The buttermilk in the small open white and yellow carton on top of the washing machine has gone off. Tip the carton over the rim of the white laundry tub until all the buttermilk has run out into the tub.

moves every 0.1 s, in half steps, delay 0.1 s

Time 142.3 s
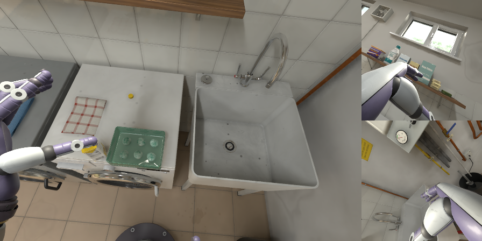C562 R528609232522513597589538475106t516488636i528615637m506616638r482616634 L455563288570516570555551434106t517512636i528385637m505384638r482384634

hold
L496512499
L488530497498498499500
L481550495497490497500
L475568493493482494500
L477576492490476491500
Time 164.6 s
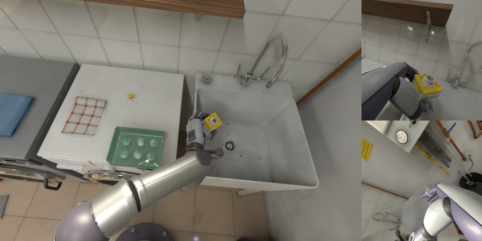C562 R528609232522513597589538475106t516488636i528615637m506616638r482616634 L537648327564557552550521416049t518482637i525416638m506417638r485418634

L383468467486456484500t503465491m500513496r500504499
L381470471490456491500
L379474474495458497500
L376476476498458501500
L378480478499456504500
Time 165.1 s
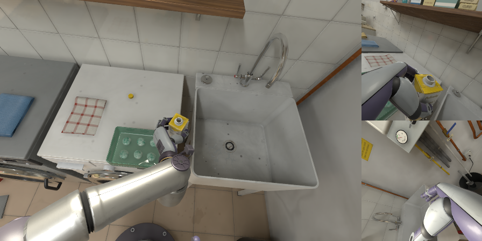C562 R528609232522513597589538475106t516488636i528615637m506616638r482616634 L504640320549554568581501441049t518482637i525416638m505417638r485418633

L381484479499456504500
L381488479501456504500
L377488480501454502500
L379492481499452502500
L377498480499452502500
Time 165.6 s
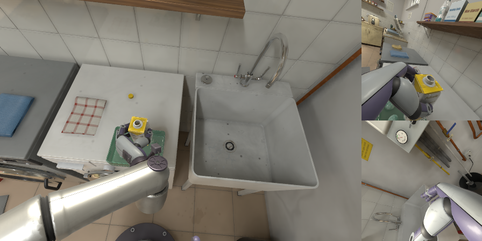C562 R529609232522513597589538475106t516488636i528615637m505616638r482616634 L469636314517554582597502478049t518482637i525416638m505417638r485418633

L378506483499452504500
L382514484499454502500
L391530484499458502500
L402544487499466502500
L424562490499478502500
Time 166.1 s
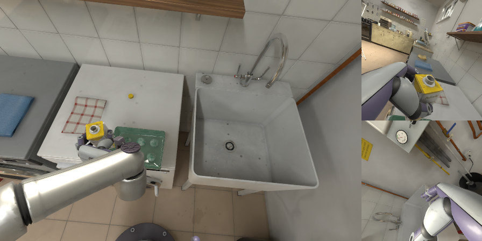C562 R528609232522513597589538475106t516488636i528615637m506616638r482616634 L438638310485554583599502516049t518482637i525416638m506417638r485418633

L450570493499490502500t504465491
L472574495
L488566497
L496558499
L498544499
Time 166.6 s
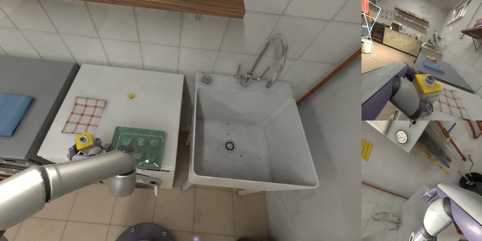C562 R528609232522513597589538475106t516488636i528615637m506616638r482616634 L422655308474554580596503529049t519482637i525416638m505417638r486419633

L499534498
L501520498
L502510501
L500502500
hold
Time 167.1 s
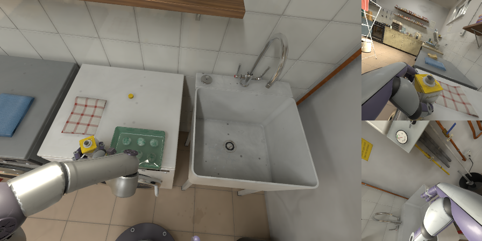C562 R528609232522513597589538475106t516488636i528615637m506616638r482616634 L422665308473554580595503529049t519482637i525416638m505417638r486419633

hold
Lt501473494i499515497m500509497r500502500
L500498500t500491499i500505499m500503499r500501500
Lt500501500i500499500m500499500r500499500
L501496498t500501500i500499500m500499500r500499500
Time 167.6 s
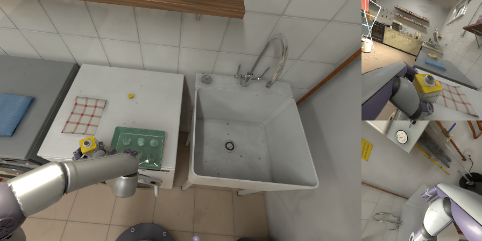C562 R528609232522513597589538475106t516488636i528615637m505616638r482616634 L422665308473554580596503529050t519483637i526415638m505417638r486419633

L504490491t500501500i500498500m500498500r500498500
L508484479t501501500i500498500m500497500r500497500
L511474468t500505500i501495500m500495500r499493500
L515464458t498510499i501490500m500490500r499488500
L518454449t497514499i501486500m500487500r499485500
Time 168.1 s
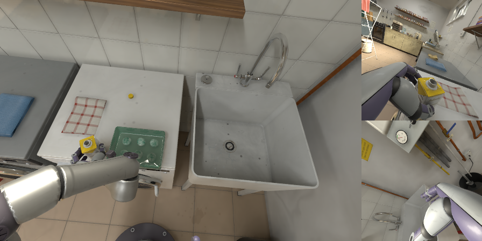C562 R528609232522513597589538475106t516488636i528615637m505616638r482616634 L424662304474554580596503529059t520487637i526412638m506413638r485415633

L520448441t498514500i501485500m500484500r499484500
L522444440t499514500i502484500m500483500r499484500
L522442440t500512499i501490500m500485499r499487500
L519446443i501495499
L517452451t500503499i500497499r499494500
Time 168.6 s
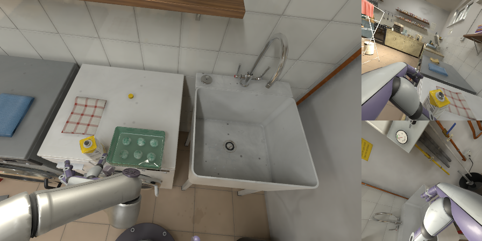C562 R528609232522513597589538475106t516488636i528615637m506616638r482616634 L429647288474554580596503529104t517509637i528389638m505389638r483390634

L515458458i500497499
L514462464
L510468470
L509474475
L505484487
